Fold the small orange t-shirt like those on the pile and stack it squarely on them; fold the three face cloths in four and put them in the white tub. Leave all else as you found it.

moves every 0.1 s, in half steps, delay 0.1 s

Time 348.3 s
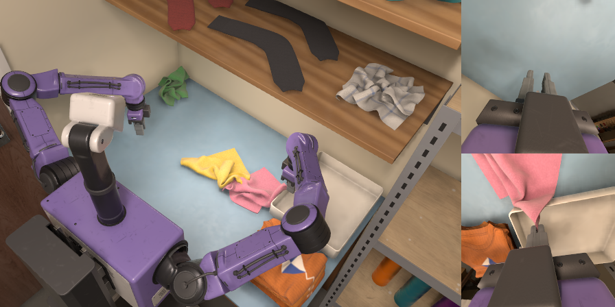C549 R563769443502600499564500577002e551692363 L428771506500600501497501400036e357692472

L599506463500528500508e588474527
L606510460500530500500e594478527
L609516457498530499500e599484527
L608524454498528499500e602490524
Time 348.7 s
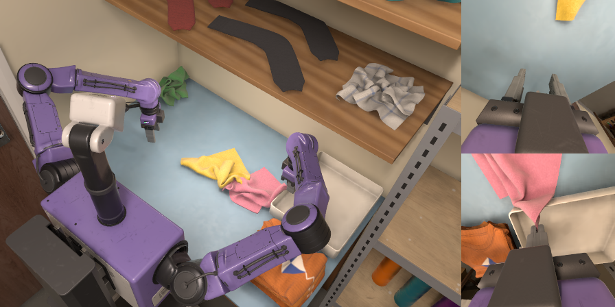C549 R563769443502600499564500577002e551692363 L443772501499600501482501402051e371687476

L604532453499526497503e601498521
L597538455499524497500e595504517
L585538459501520498500e584510513
L566534467501516498500
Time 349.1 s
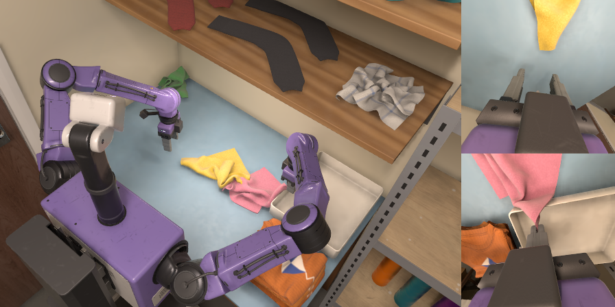C549 R563769443502600499564500577002e551692363 L459777494499600500469500405054e386687480

L546524475501510498500
L526514485
L513506494
hold
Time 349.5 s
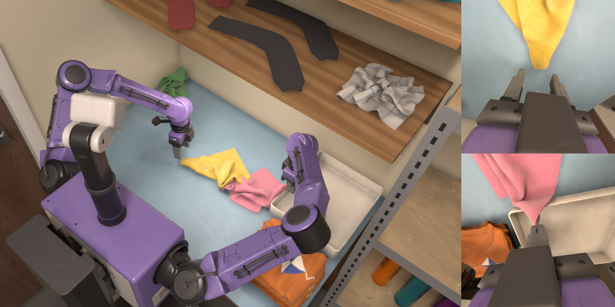C549 R563769443502600499564500577002e551692363 L467781491500600500463500407054e392688480

hold
hold
L501508498
L504516495500498500500
L509532492500494500500
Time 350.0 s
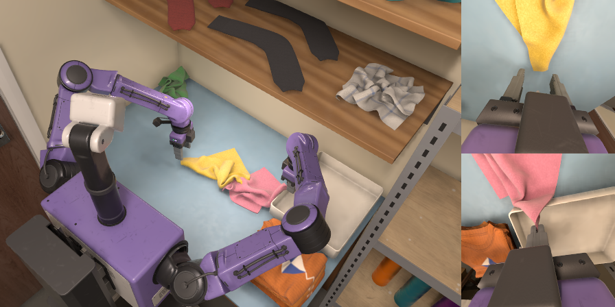C549 R563769443502600499564500577002e551692363 L467781490500600500463500407054e393689480

L511544491500492500500
L511550493500490500500
L506548494500492500500
L504542495
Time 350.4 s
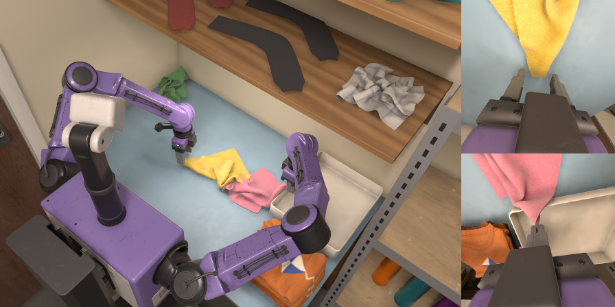C549 R563769443502600499564500577002e551692363 L469788489500600500467500405054e397690481

L501534496
L501524498
L500516500
hold
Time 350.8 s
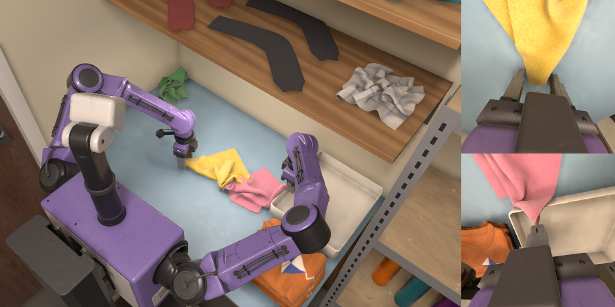C549 R563769443502600499564500577002e551692363 L469793489500600500469500405054e399692482

hold
hold
hold
L500500500500500500488
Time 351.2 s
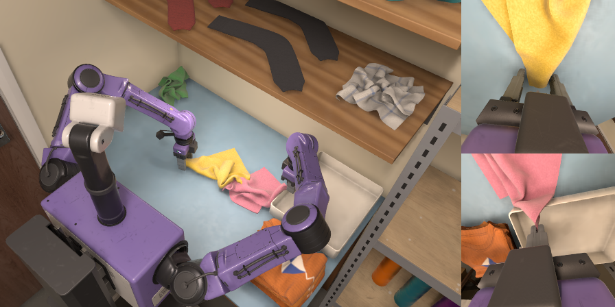C549 R563769443502600499564500577002e551692363 L469794489500600500469500405054e400692482

hold
hold
hold
L500500500500500500490
L500500500500500500490
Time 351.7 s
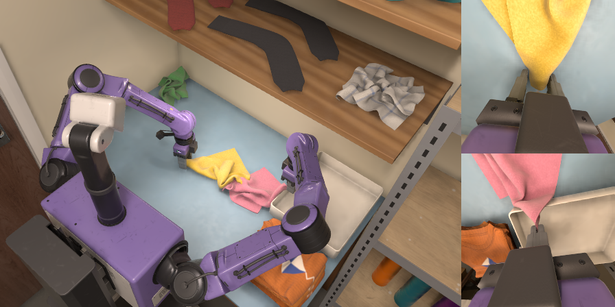C549 R563769443502600499564500577002e551692363 L469794489500600500469500405032e400692482

L500500500500500500495
hold
hold
hold
L500500500500500500490
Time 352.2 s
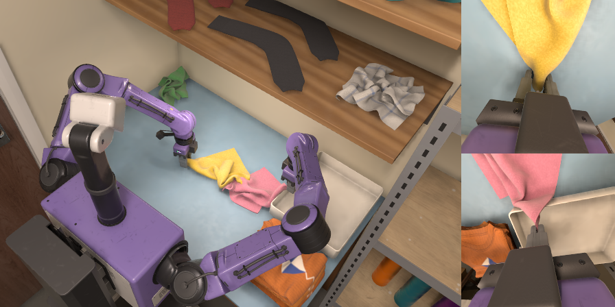C549 R563769443502600499564500577002e551692363 L469794489500600500469500405027e400692482

L500500500500500500490
L500500500500500500496
hold
hold
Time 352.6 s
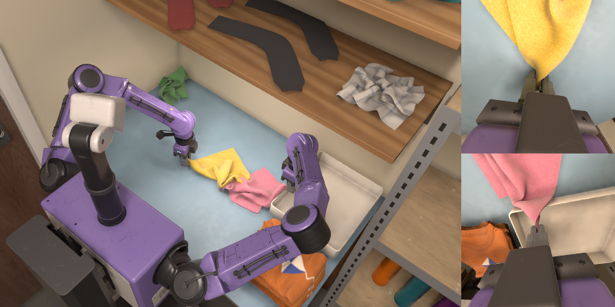C549 R563769443502600499564500577002e551692363 L469794489500600500469500405013e400692482

hold
L500500500500500500493
L500500500500500500493
hold
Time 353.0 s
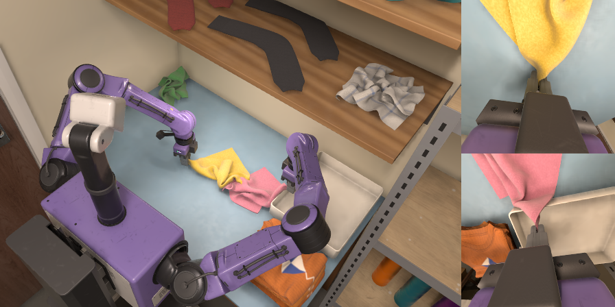C549 R563769443502600499564500577002e551692363 L469794489500600500469500405007e400692482

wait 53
L494494504
L491486509501500503500
R497498501501500503500 L480472521504500506500e480490497
L468464532508500509500
R497498503 L456462544509500511500
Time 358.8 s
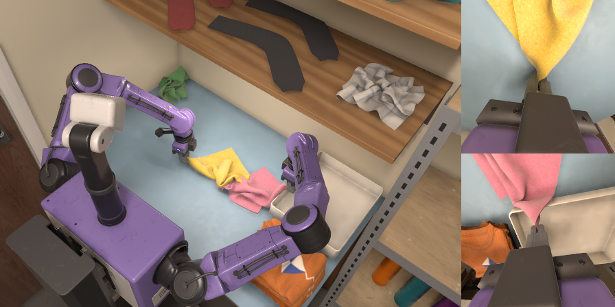C549 R563769443501600499564500577002e551692363 L467791491498600502469501405007e397691482

R494500506501500503500 L446468556510502514500
R490502511 L437478561512506515500
R484504518 L432486566511510516500
R479508525 L427492566513512517500e468498500
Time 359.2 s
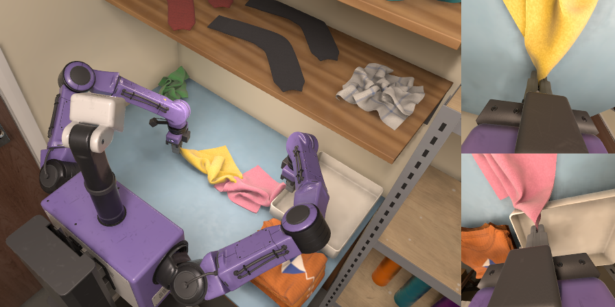C549 R562769444500600500564500577002e551693364 L457787500491599508466504406007e392689480

R476510528 L424494569513514519500e466502501
R473512531 L424496569513514519500e468504502
R472516533 L426498570511514518500e470504501
R473520537 L427502568511512518500e474506502
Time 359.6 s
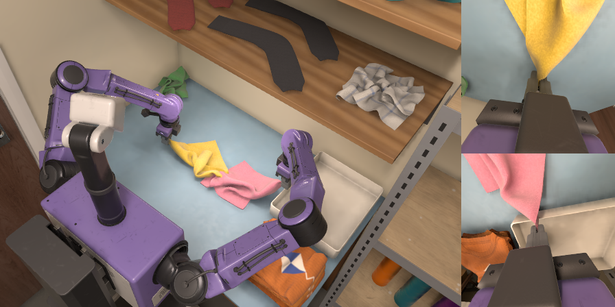C549 R558771449500600499564500577002e550693369 L446786511482597515459506409007e387689481

R473528542 L427506568511510518500e476508502
R473538548 L427512568511510518500e477512505
R474546552 L427518566511510516500
R477550551 L433522562509508516500
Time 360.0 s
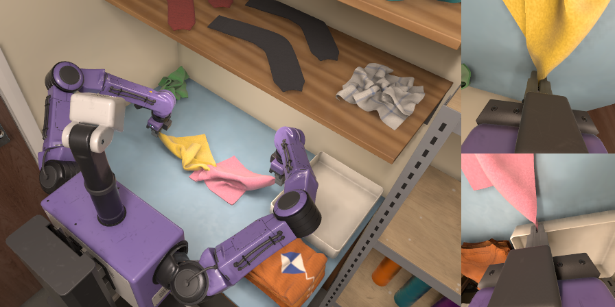C549 R553776456500600499564501577002e547696376 L434788522474594521453507412007e383691481

R479548550 L440522554510508514500
R485538539 L454516542506506513500
R489528528 L467512529506504508500
R492516516 L482506517
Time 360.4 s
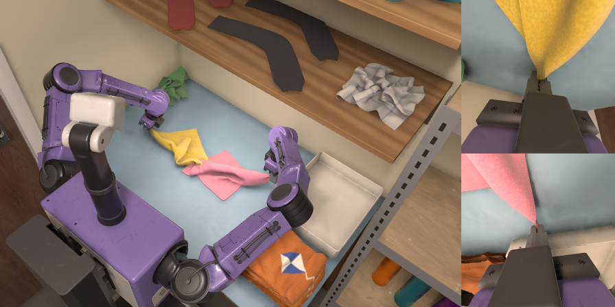C549 R551782463500600499564501577002e545700384 L426791529469591526450507414007e382693482

L491502508503502503500
hold
hold
hold
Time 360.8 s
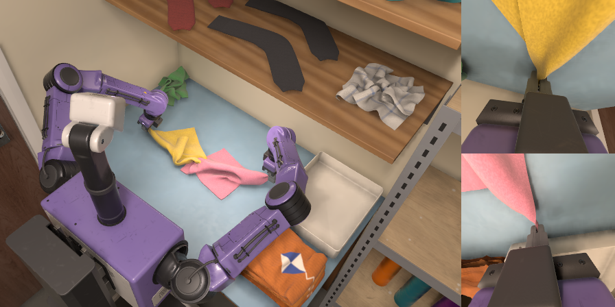C549 R550783464500600500564500577002e544701385 L425791530468591527449507414007e382693482

hold
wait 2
L500500500500500500505
L500500500500500500523
hold
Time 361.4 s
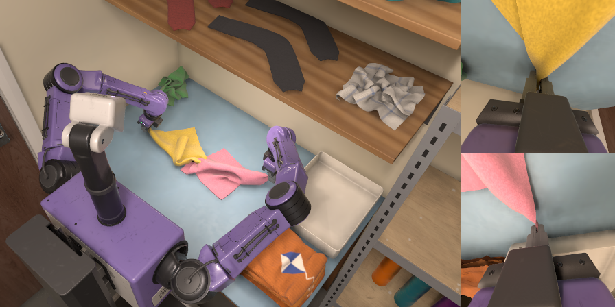C549 R550783464500600500564500577002e544701385 L425791530468591527449507414030e382693482

L500500500500500500507
L501486498499496496500
L504466495499490491503
L509440491498482487500e473480485
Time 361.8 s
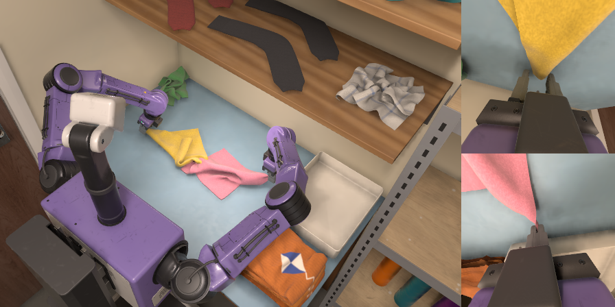C549 R550783464500600500564500577002e544701385 L425789530469591526451508413040e381692482

L517420487499478485500e471472480
L527422482497474482500
L537442479496468482500
L551464475492464480500
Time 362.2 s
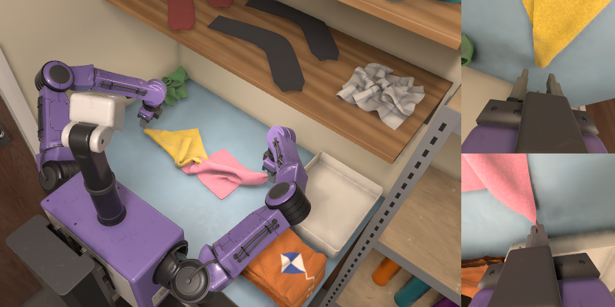C549 R550783464500600500564500577002e544701385 L429778527474594522464511408040e378688479

L566478472492462480500
L582484468492462480500
L596488465492462480500e554494501
L606490462492460478500e560498503
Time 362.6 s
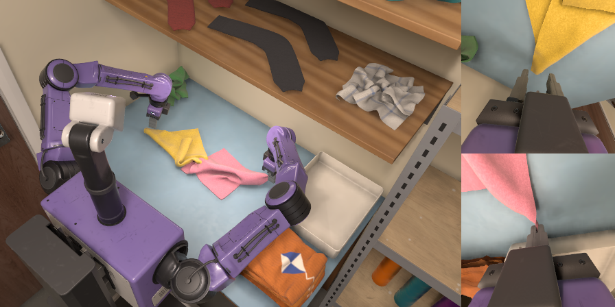C549 R550783464500600500564500577002e544701385 L440775523481597513485510402040e385686478

L613492460491460478500e565502503
L619494460491460478500e570502500
L621494460491462478500e570504498
L621496460492462478500e568508498
